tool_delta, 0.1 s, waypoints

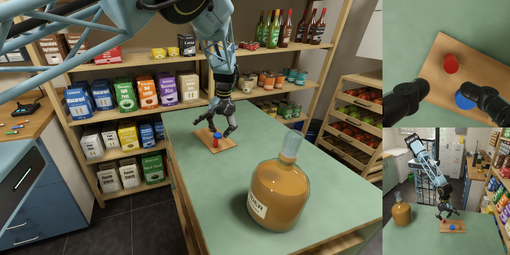R 117 456 717, -3 100 3, -76 -5 64, 37, tips 0 -33 175, 30 123 159, 0 27 176, -30 122 159. Camera 550, -2 52 86, 100 3 0

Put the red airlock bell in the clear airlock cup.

R510504504500501500503t500501500i500501498m500500501r500502499
